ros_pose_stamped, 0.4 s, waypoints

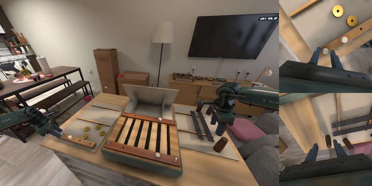R 436 -382 191, -4 -15 -99, 97 -24 0, 50. L 494 519 53, 15 -25 -96, -85 -53 1, 34. Base. Camera 120 1 583, 86 1 -52, 1 -100 0
right_pose: {position: {x: 0.4360, y: -0.3817, z: 0.1915}, orientation: {x: 0.784, y: 0.615, z: -0.064, w: 0.048}}
right_gripper: {position: 0.0501}
left_pose: {position: {x: 0.4935, y: 0.5187, z: 0.0532}, orientation: {x: 0.865, y: -0.481, z: 0.127, w: 0.073}}
left_gripper: {position: 0.0340}
base: {forward: 0.0000, left: 0.0000, turn_left: 0.000}

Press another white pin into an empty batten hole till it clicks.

right_pose: {position: {x: 0.4358, y: -0.3818, z: 0.1915}, orientation: {x: 0.784, y: 0.615, z: -0.064, w: 0.048}}
left_pose: {position: {x: 0.4938, y: 0.5182, z: 0.0475}, orientation: {x: 0.865, y: -0.481, z: 0.127, w: 0.073}}
base: {forward: 0.0001, left: 0.0002, turn_left: 0.000}
